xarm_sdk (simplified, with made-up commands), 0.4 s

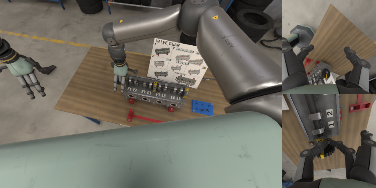R 514 48 204, 0 0 -100, -90 43 0, 3, tips 0 -12 143, 23 87 141, 0 9 145, -23 91 139. L 490 453 315, 0 1 -100, 99 16 0, 83, tips 0 52 145, 23 -102 130, 0 -49 146, -23 -102 129. Base. Camera 116 -5 779, 44 -6 -90, -13 -99 0
right.set_servo_cartesian([514.1, 47.7, 203.7, 179.9, -0.2, -115.2])
right.set_gripper_position(20)
right.move_thumb(0.0, -11.7, 143.3)
right.move_index(23.0, 86.7, 140.8)
right.move_middle(0.0, 8.9, 144.8)
right.move_ring(-23.0, 91.1, 138.6)
left.set_servo_cartesian([489.9, 452.7, 314.8, -179.9, -0.3, 99.3])
left.set_gripper_position(562)
left.move_thumb(0.0, 51.8, 145.0)
left.move_index(23.0, -102.3, 129.5)
left.move_middle(0.0, -49.3, 146.4)
left.move_ring(-23.0, -102.2, 129.1)
base.move(0.0, 0.0, 0.0)

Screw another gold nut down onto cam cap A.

right.set_servo_cartesian([514.0, 47.3, 200.7, 180.4, -0.1, -166.3])
right.set_gripper_position(0)
right.move_thumb(0.0, -9.7, 142.6)
right.move_index(23.0, 90.1, 138.8)
right.move_middle(0.0, 4.9, 143.8)
right.move_ring(-23.0, 95.0, 135.0)
left.set_servo_cartesian([490.2, 452.5, 314.9, -179.9, -0.4, 99.3])
left.set_gripper_position(566)
left.move_thumb(0.0, 51.6, 145.0)
left.move_index(23.0, -101.8, 129.8)
left.move_middle(0.0, -48.9, 146.4)
left.move_ring(-23.0, -101.5, 130.0)
